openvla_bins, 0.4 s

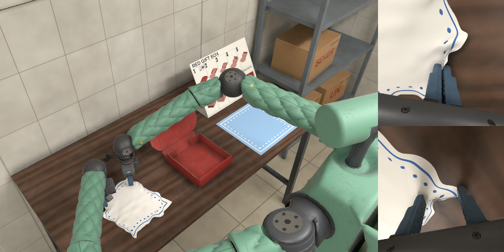R -260 230 1527, 0 74 67, -23 -66 72, 50. L -350 322 1427, 0 74 67, -91 28 -31, 2. Base. Camera 1214, 0 -74 -68

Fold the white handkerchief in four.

127 126 130 128 128 128 124 128 128 128 128 128 128 0 128 128 128
